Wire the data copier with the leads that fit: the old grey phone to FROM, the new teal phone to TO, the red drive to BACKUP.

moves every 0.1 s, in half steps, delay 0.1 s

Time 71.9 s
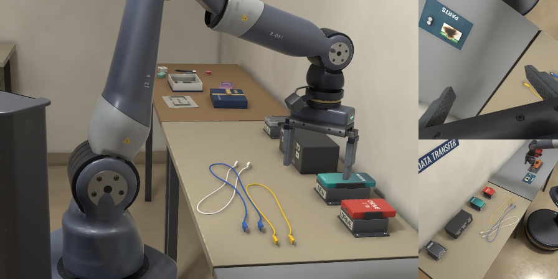C518 R557606531501600500415501553110e483514509

hold
B501501500
B504504500
B507509500
B511514500
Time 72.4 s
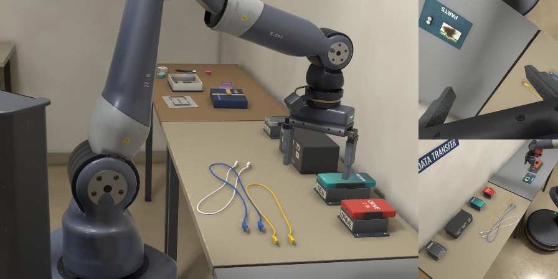C518 R557606533501600500415501553110e482514512

B515519500
B519523500
B522527500
B526531500
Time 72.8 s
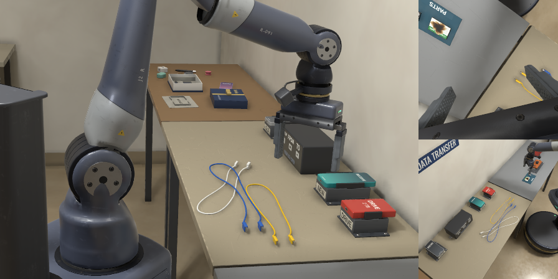C518 R552606547501600500415501553110e478514524

B528534501
B531537501
B534541500
B536544500
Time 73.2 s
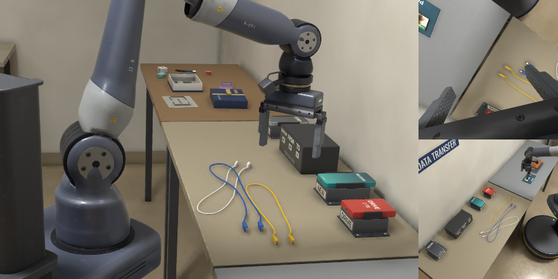C518 R546606565501600500415501553110e471514544

B539547500
B540549500
B542551500
B544554501
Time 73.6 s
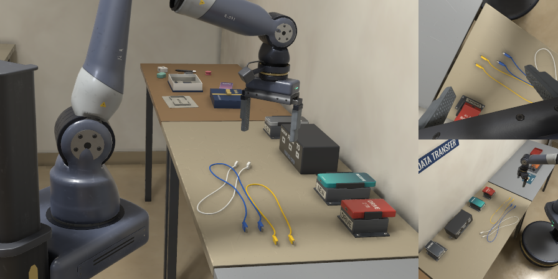C518 R537606591501600500415501553110e462514570

B545555501
B546556500
B546555500
B547557500
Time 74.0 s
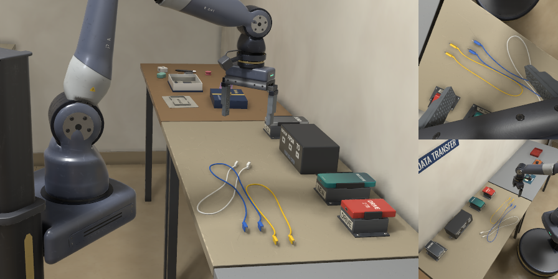C518 R527606621501600500415501553110e452514600

B547557501
B546556501
B546555500
B545554500
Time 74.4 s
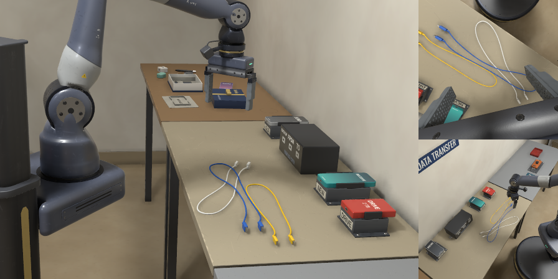C518 R516606652501600500415501553110e442514630

B544553500
B542551501
B540548501
B538546500
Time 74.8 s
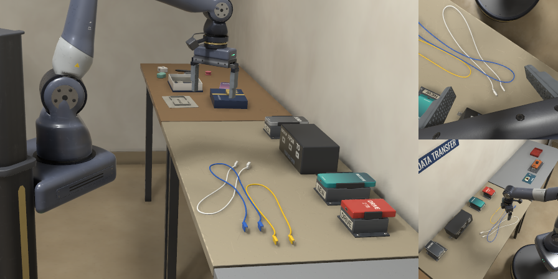C518 R506606683501600500415501553110e432514658

B535543500
B532540500
B530537500
B528533500
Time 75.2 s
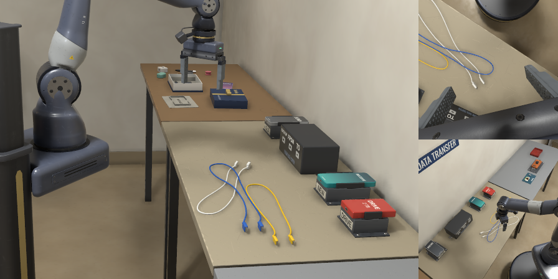C518 R499606702501600500415501553110e425514680

B524529501
B520525500
B518521500
B514517500
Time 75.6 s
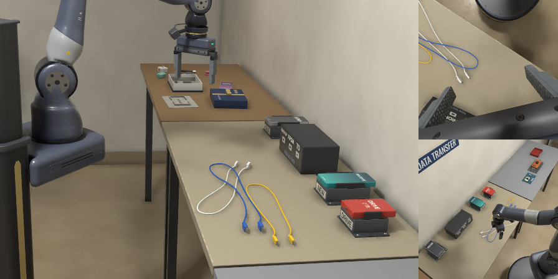C518 R494606717501600500415501553110e420514693

B510513500
B506508500
hold
hold
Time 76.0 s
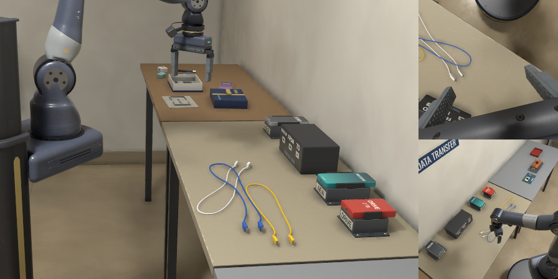C518 R493606720501600500415501553110e418514698

hold
hold
hold
R526510484514518480475
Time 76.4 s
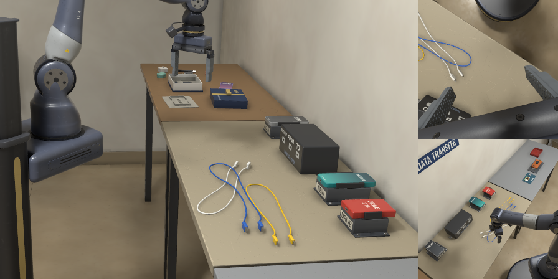C518 R493606720501600500415501553110e419514698

R553520467528536458460
R561514447532544448460
R559502435528548447460
R553492418522552447460
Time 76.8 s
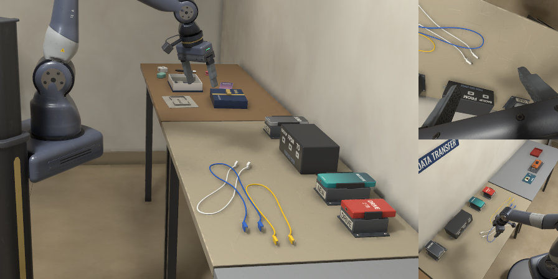C518 R505609710537592515437513577082e412512693

R540484411517550450460
R522486438512534467463
R508494477504514487500
hold
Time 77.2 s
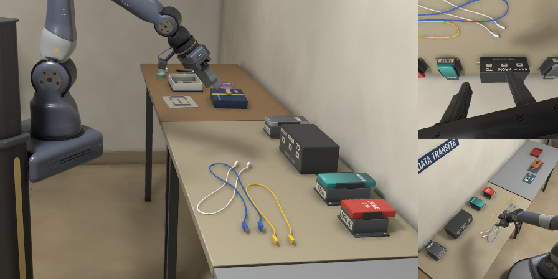C518 R511607698561579511462517591046e407511691

R501500499
hold
R501504499503504503500
R511526502526524516500
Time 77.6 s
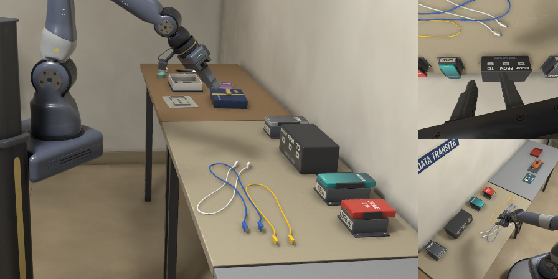C518 R511607697560579510463517591036e407511691

R523548505548548531500
R531560505558560538503
R530560506559562539500
R529556508556560539500
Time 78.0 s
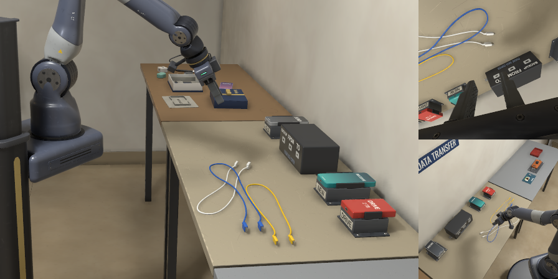C518 R517619698545586523504473596039e425516689

R529556508555560541500
R530556506555562544500
R531554508555560544500
R531554508557558545500
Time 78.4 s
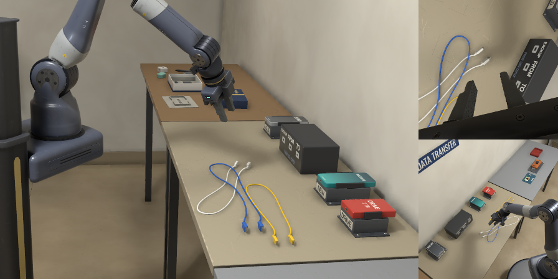C518 R524633700530584545562447558039e443525684

R533554506555558546503
R534554507557556548500
R533552509557554548500
R534552507557552551500
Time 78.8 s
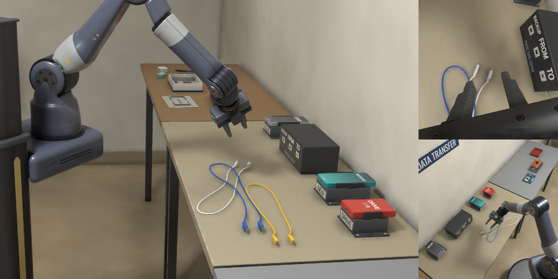C518 R531644702525572565591459510042e460540677

R534550507555548549500
R534554507551542545500
R530558512544534538503
R520562516526518522500
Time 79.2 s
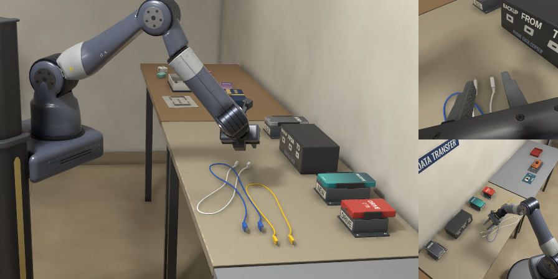C518 R539658704527551582595499470045e473559670

R511562521
R503540517
hold
hold
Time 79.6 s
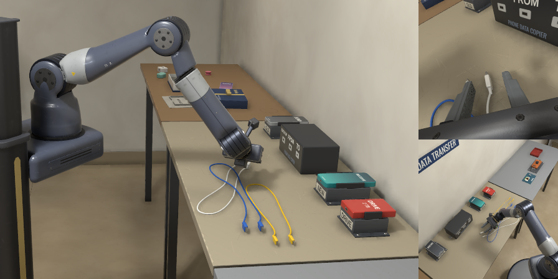C518 R540665707527550583595500469045e477567671

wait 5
R497498500
hold
hold
R499498501
hold
R499500501500500500490
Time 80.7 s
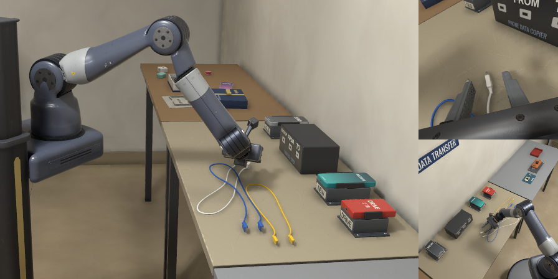C518 R540664707527550582595500469045e477566671

R499510507
R500520514500498500483
R501524517
R500524514500498500496
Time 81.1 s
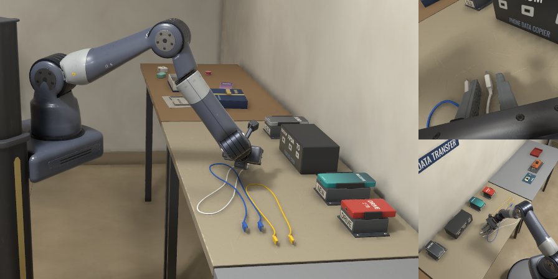C518 R540668709526550583595500470025e478569672

R500520508
R499514504
hold
R497500500
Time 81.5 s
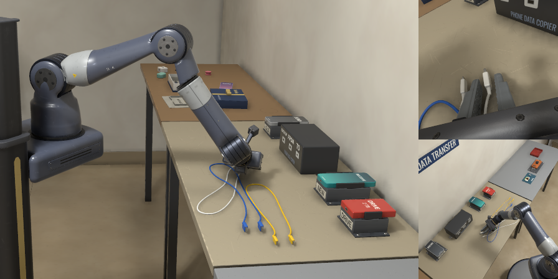C518 R541672710525550583596500471023e479572672

hold
hold
R499502501
R499504501
hold
